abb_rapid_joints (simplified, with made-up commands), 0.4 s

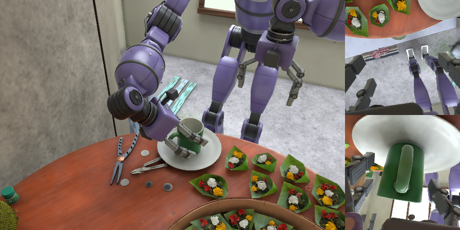R joints 81 20 -20 32 72 -109 60, 602 -32 817, -54 48 -69, -67 -75 1, 109. L joints 78 66 -51 124 -99 96 -107, 468 141 941, 0 0 -100, 0 -100 0, 128. Torso joints 446. Camera 1179 188 1403, -70 -33 -64, -43 90 1
T_ROB_R: MoveAbsJ [81.0,20.3,-19.7,32.2,71.9,-109.1,60.0], v10, fine, tool0;
T_ROB_R: g_MoveTo 109.3;
T_ROB_L: MoveAbsJ [77.6,66.3,-50.6,124.2,-99.3,95.6,-107.3], v10, fine, tool0;
T_ROB_L: g_MoveTo 128.0;
Set_torso [445.7];

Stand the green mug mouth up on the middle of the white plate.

T_ROB_R: MoveAbsJ [81.7,28.9,-27.7,50.6,76.5,-109.1,71.7], v200, fine, tool0;
T_ROB_R: g_MoveTo 123.2;
